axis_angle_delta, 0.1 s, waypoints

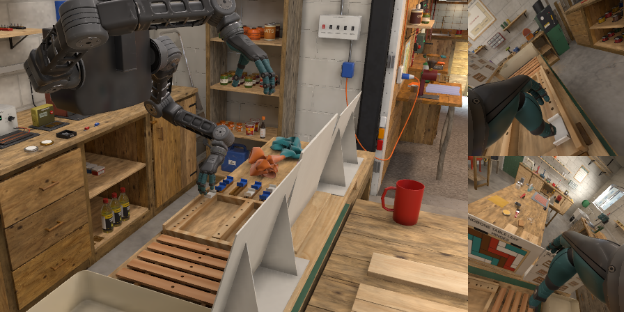R 592 9 591, 0 0 -100, 100 0 0, 96, tips 15 -12 123, 21 106 124, 4 106 125, -13 107 122. L 226 265 87, 4 -9 -99, -19 98 -10, 52, tips 12 -12 125, 24 -78 125, 6 -79 125, -10 -41 66. Base. Camera 1283 -1053 866, -54 76 -35, 81 58 2

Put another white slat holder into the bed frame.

right position: 0.0 0.0 -0.1
left position: 0.2 0.4 1.1; rotation: -0.93 -0.21 -0.30 0.3; gripper: 5.5; thumb: 0.3 0.1 -0.1; index: 0.0 -0.4 0.0; middle: 0.0 -0.3 0.0; ring: 0.0 0.0 0.0
